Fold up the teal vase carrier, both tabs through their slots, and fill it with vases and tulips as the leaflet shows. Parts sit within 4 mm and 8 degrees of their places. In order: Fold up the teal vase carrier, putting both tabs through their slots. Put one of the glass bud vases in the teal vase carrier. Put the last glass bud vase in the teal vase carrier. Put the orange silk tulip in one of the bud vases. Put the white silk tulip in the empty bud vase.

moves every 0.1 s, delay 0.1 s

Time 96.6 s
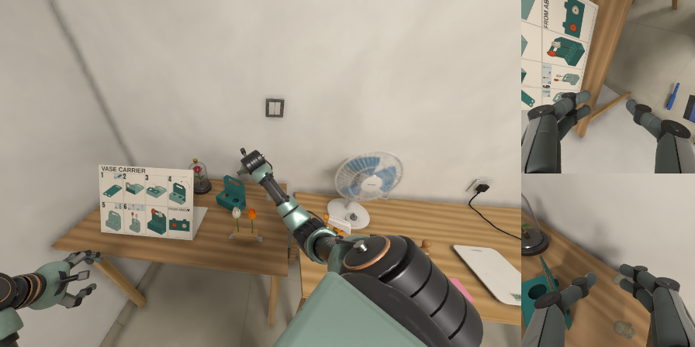C535 R485618430488562578586468539031t500475645i512524647m488524646e538613327 L380625308492581557519558421050t500534645i512467646m488467646e430623227 E457535

R519530518500506494500
R510525517500499497500
R505518514500497499500
R502512512
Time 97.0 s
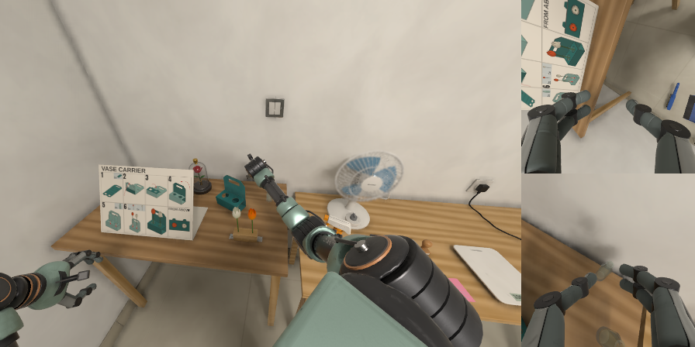C535 R494630439500563578587461531031t500475645i512524647m488524646e537612328 L380626308492582557519558421050t500534645i512467646m488467646e430623227 E457535

R500506507
R499502503
hold
hold
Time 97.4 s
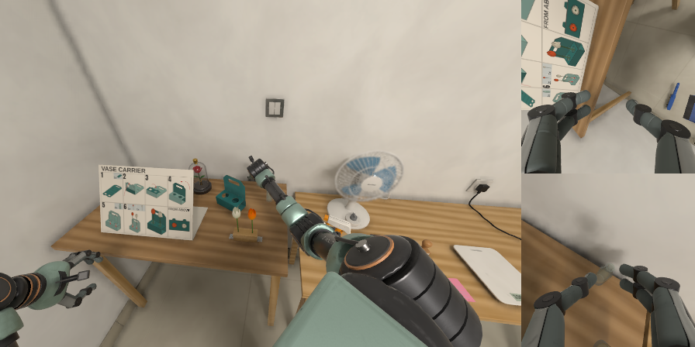C535 R494634443499563578586461532031t500475645i512524647m488524646e535610329 L380626308492582557519558421050t500534645i512467646m488467646e430623227 E457535

R500498498
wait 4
R500498498
hold
hold
R501504505
R502510512
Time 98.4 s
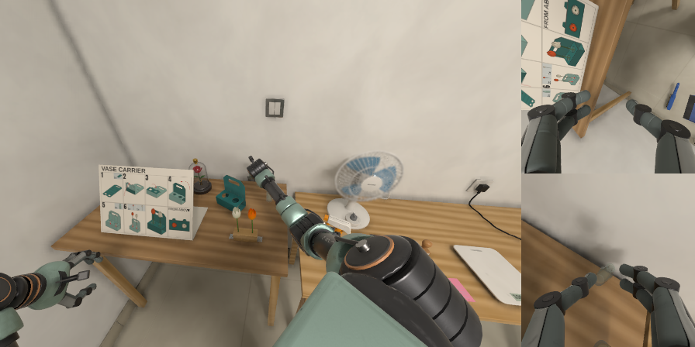C535 R494634443499563578586461532031t500475645i512524647m488524646e535610329 L380625308492582557519558421050t500534645i512467646m488467646e430623227 E457535

R501512515
R500512514
R500509512
R500506508
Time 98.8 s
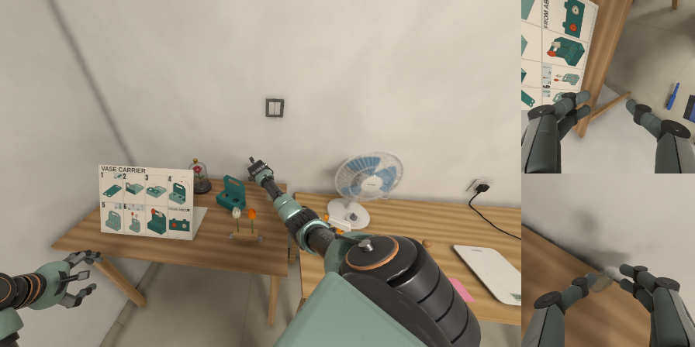C535 R495640449499563578586461532031t500475645i512524647m488524646e531607332 L380626308492582557519558421050t500534645i512467646m488467646e430623227 E457535

R500502504
R500500501
hold
hold
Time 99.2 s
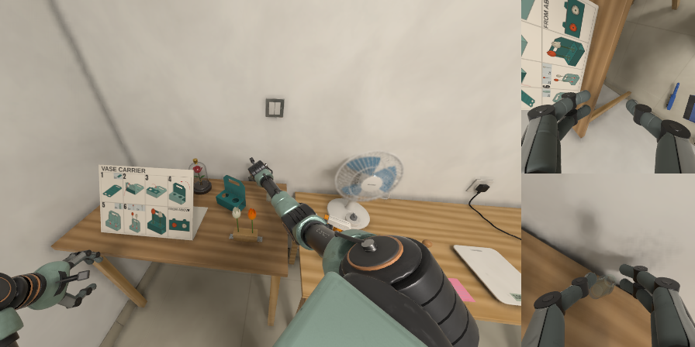C535 R495642452499563578586461532031t500475645i512524647m488524646e528604334 L380625308492582557519558421050t500534645i512467646m488467646e430623227 E457535

Rt500504500i500495500m500496500
Rt500505500m500495500
Rt500505500i500495500
Rt500505500i500494500m500495500
Rt500505500i500495500m500495500
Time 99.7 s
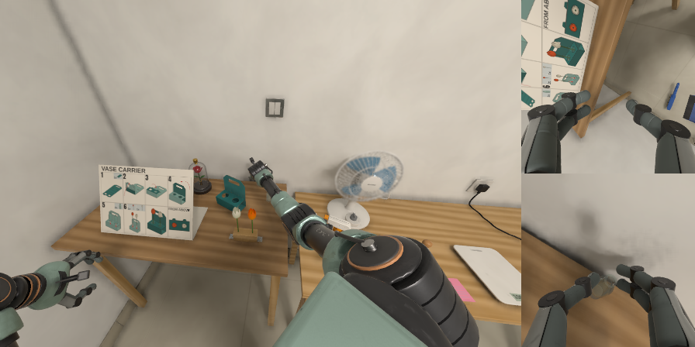C535 R495642452499563578586461532020t500481645i512518647m488519646e528604334 L380625308492582557519558421050t500534645i512467646m488467646e430623227 E457535

Rt500505500i500494500m500495500
Rt500505500i500494500m500495500
Rt500502500i500494500m500499500
Rt500499500i500494500
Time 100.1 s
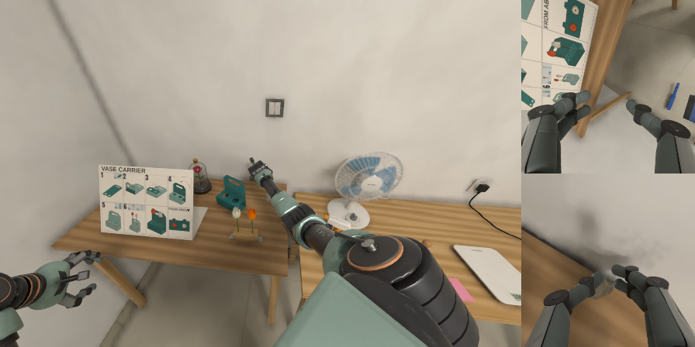C535 R495642452499563578586461532012t500485646i512512647m488516647e528604334 L380625308492582557519558421050t500534645i512467646m488467646e430623227 E457535

Ri500494500
Rt500502499i500499499m500498499
Rt500508497i500496498m500494498
Rt500514495i500493496m500490497
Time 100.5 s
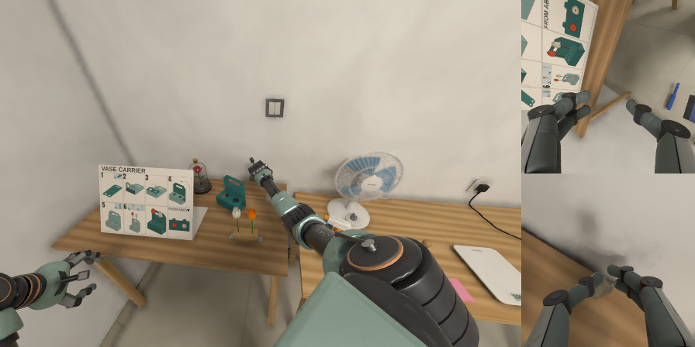C535 R495642452499563578586461532010t500485646i512507646m488516647e528604334 L380625308492582557519558421050t500534645i512467646m488467646e430623227 E457535

Rt500516493i500490495m500486495
Rm500485494
Rt500513494i500497499m500483493
Rt500512495i500497499
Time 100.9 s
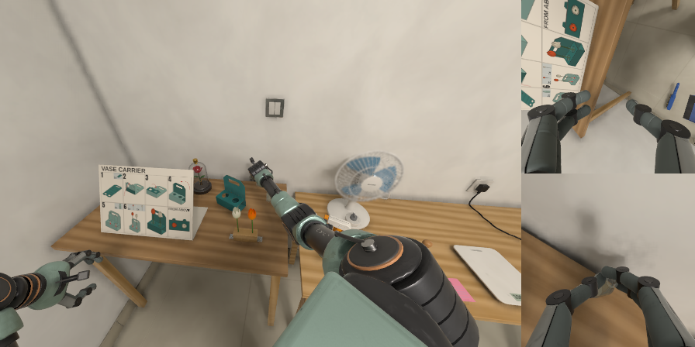C535 R495642452499563578586461532001t500489644i512499642m488516647e528604334 L380625308492582557519558421050t500534645i512467646m488467646e430623227 E457535

hold
hold
R500484498
R500468496
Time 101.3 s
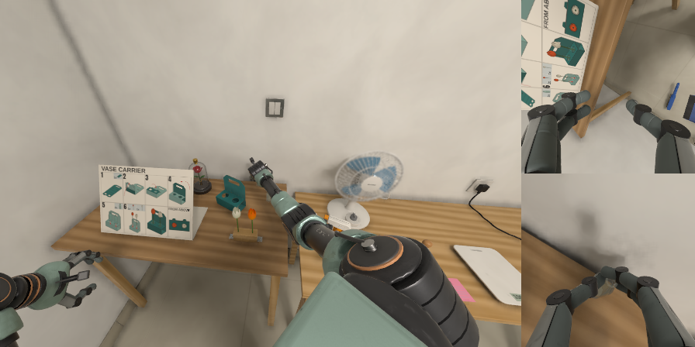C535 R495640452499563578586461532001t500489645i512498642m488516647e529604334 L380626308492582557519558421050t500534645i512467646m488467646e430623227 E457535

R500460487499500498500
R500460475498500496500
R498464465497500495500
R496470456496499494500
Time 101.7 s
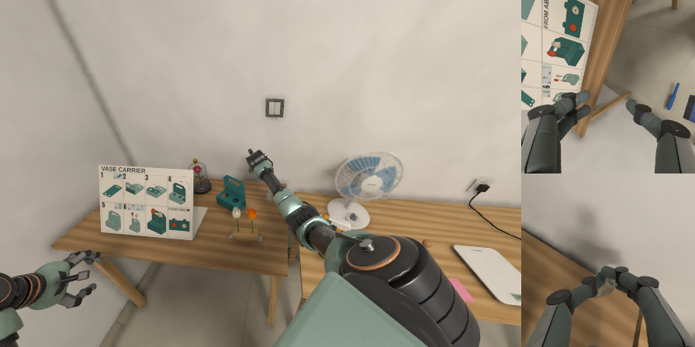C535 R494624443502565576584458534001t500489645i512498642m488516647e533607332 L380625308492582557519558421050t500534645i512467646m488467646e430623227 E457535

R494477452495499493500
R492481451495499493500
R489484450496499493500
R486486451496500494500
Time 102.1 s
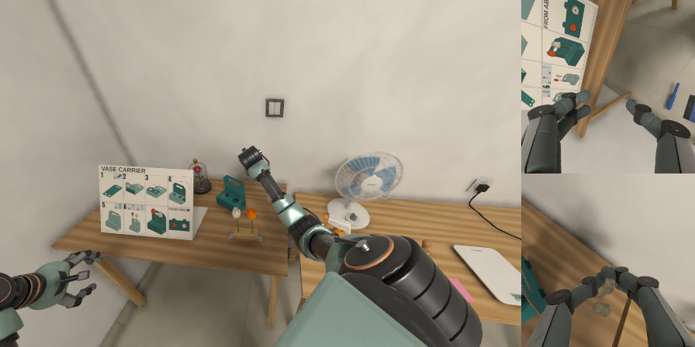C535 R492616425507569572580453538001t500489645i512498642m488516647e534611328 L380625308492582557519558421050t500534645i512467646m488467646e430623227 E457535

R481489451497500495500
R475492454499500496500
R467497461501501498500
R459501470504503500500
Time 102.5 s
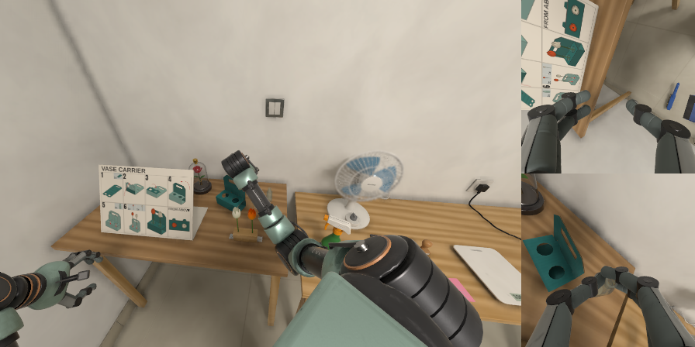C535 R482612405511570571576449539001t500489645i512498642m488516647e524618320 L380625308492582557519558421050t500534645i512467646m488467646e430623227 E457535

R454506488509504503500
R454511504512505506500
R458515515513505508500
R463516522513505509500
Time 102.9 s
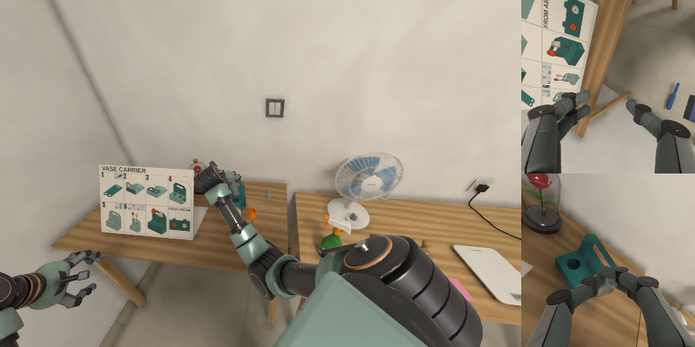C535 R463616402512561579581449527001t500489645i512498642m488516647e505620306 L380626308492581557519558421050t500534645i512467646m488467646e431623228 E457535

R471516524512505509500
R480514520510504507500
R488515512506502504500
R495514506503501502500
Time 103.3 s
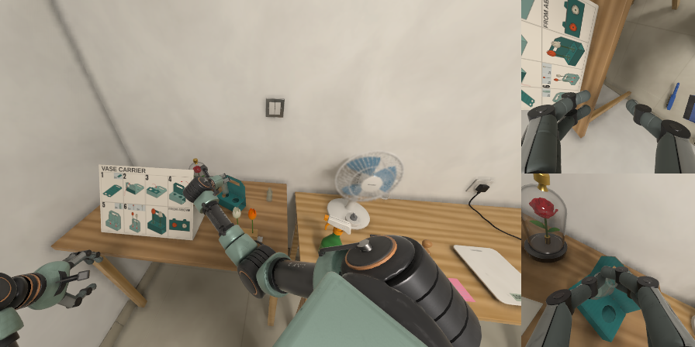C535 R451623412512549587588454513001t500489645i512498642m488516647e498616306 L380626308492581557519558421050t500534645i512467646m488467646e431623227 E457535

R500510502
R501504501501500501500
R501501500
hold
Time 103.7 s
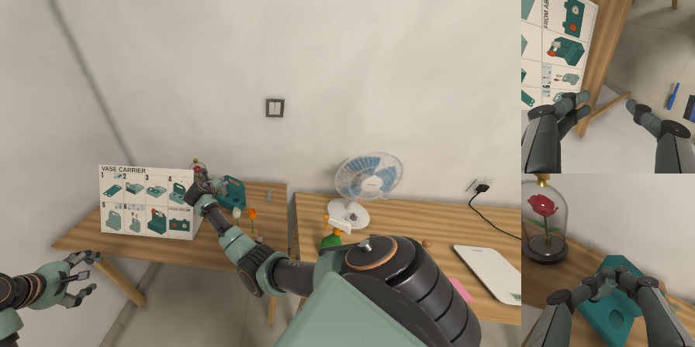C535 R450627413512547587589456512001t500489645i512498642m488516647e498615306 L380625308492581557519558421050t500534645i512467646m488467646e430623227 E457535

Rt500512495m500482493
hold
hold
hold
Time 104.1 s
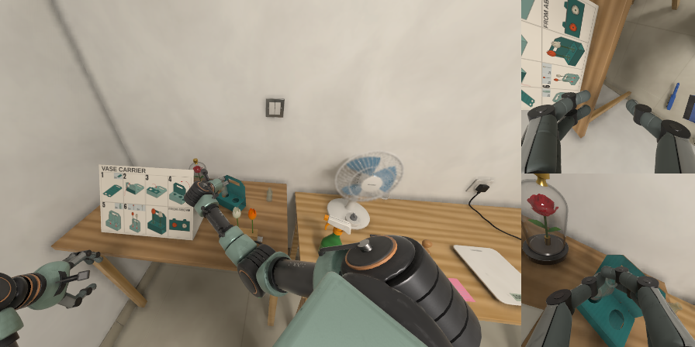C535 R450627413512547587589456512001t500489645i512498642m488516647e498616306 L380626308492581557519558421050t500534645i512467646m488467646e430623227 E457535

hold
R501499499
hold
hold
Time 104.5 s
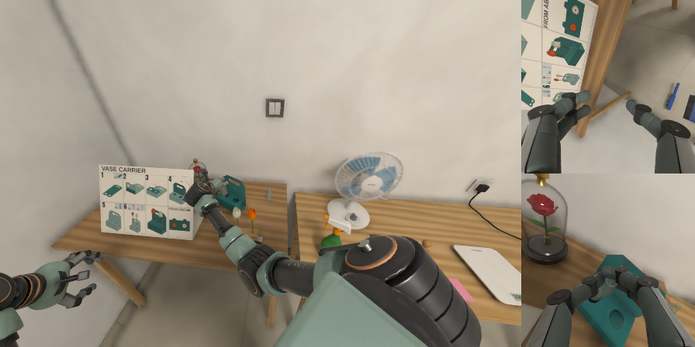C535 R450627413512547587589456512001t500489645i512498642m488516647e498616306 L380626308492581557519558421050t500534645i512467646m488467646e430623227 E457535

hold
R501502499501500499500
R500505499501500498500
R499505499
R500503499
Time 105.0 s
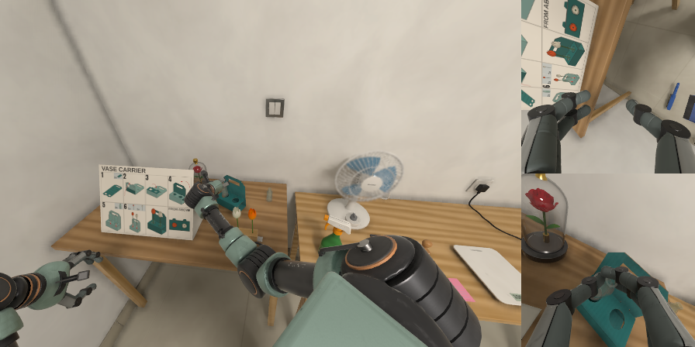C535 R450629413513546588588454512001t500489645i512498642m488516647e498616306 L380626308492581557519558421050t500534645i512467646m488467646e430623227 E457535

R501502498
R501500497498499500500
R501499500495499500500
R503498504492500501500
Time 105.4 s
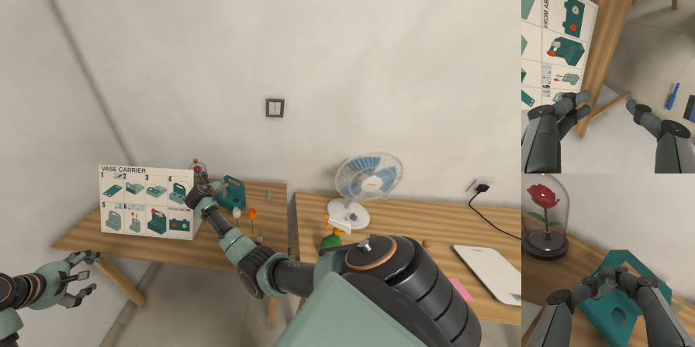C535 R450630413512549586588454514001t500489645i512498642m488516647e498615306 L380625308492581557519558421050t500534645i512467646m488467646e430623228 E457535

R504498507490500501500
R504498508491500502500
R502498507493500501500
R499499505495500501500
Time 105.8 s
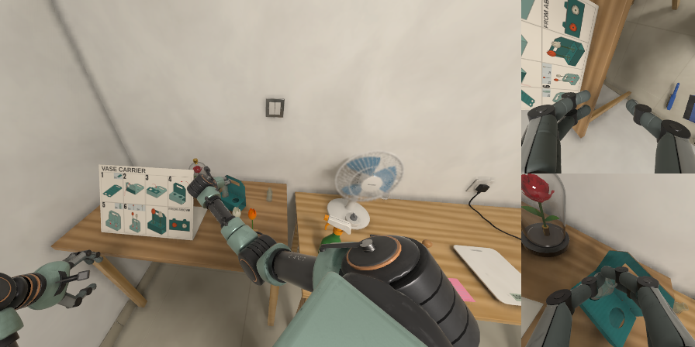C535 R451631416511560579589458520001t500489645i512498642m488516647e498611313 L380626308492581557519558421050t500534645i512467646m488467646e430623227 E457535

R497498502
R497498498
R499499496500500500500
R502499497
